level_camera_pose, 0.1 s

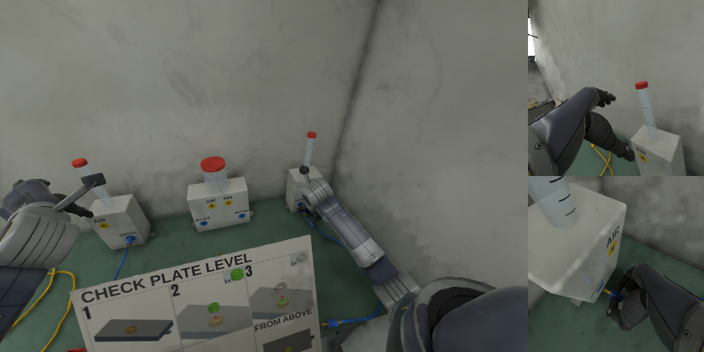R 155 559 500, -42 86 29, 88 30 38, 2, tips 19 34 107, 18 57 109, 7 45 62, -10 44 56, -22 42 50. L -472 315 319, -34 73 60, 78 57 -25, 96, tips 15 12 123, 21 -106 124, 4 -106 125, -13 -107 122, -28 -104 102. Base. Camera 595, 0 61 80, 100 0 0
R539640375458586529588530538002t500500500i500500500m500500500r500500500l500500500 L382579330466573560578557475096t500500500i500500500m500500500r500500500l500500500 B500500500

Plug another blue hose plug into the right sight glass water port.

R539640377458586529588530538000t502512494i502489493l501500500
